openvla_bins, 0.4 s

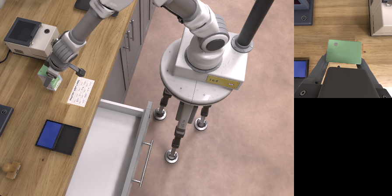R -372 -81 1079, -48 28 83, 34 -81 47, 59. Camera 1952, 1 -42 -91

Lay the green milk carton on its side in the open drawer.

166 166 107 86 164 149 181
